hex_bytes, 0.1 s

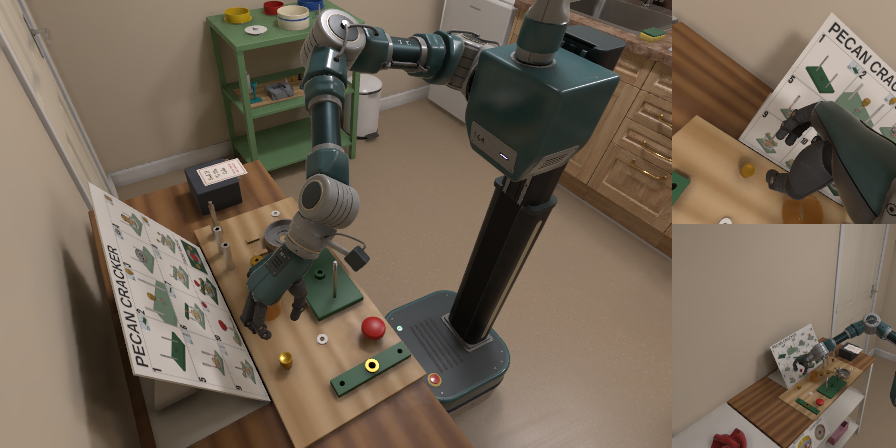R -84 598 378, -1 100 -10, -83 -6 -55, 40, tips 15 19 124, 24 74 125, 6 74 125, -10 40 66, -21 39 60. Base. Camera 746, 1 70 71, 100 -2 0

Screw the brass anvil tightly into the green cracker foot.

82D80A8A98377A8787934800800800800800800800800800800800800800800800800800800
